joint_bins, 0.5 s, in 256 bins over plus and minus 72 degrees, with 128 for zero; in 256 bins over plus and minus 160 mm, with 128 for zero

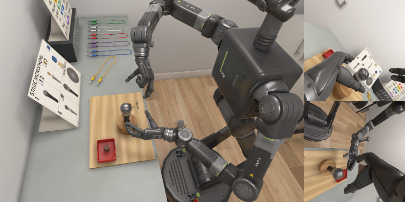R joints 102 47 -99 111 -67 55 93, 430 -91 272, 54 17 -82, -63 73 -26, 95, tips 15 -8 124, 24 102 126, 6 102 125, -10 40 66, -22 39 59. L joints 8 25 -52 108 111 31 2, 439 -9 157, 50 -86 7, -87 -50 0, 95, tips 15 8 124, 21 -102 126, 4 -102 126, -12 -102 122, -27 -101 104. Torso joints 371. Base. Camera 525 587 951, -16 -65 -74, -98 18 5

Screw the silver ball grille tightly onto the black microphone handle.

128 128 128 127 128 128 127 253 128 128 128 128 128 128 128 128 128 128 128 128 128 128 128 128 128 128 128 128 128 128 253 128 128 128 128 128 128 128 128 128 128 128 128 128 128 128 128 128 128 128
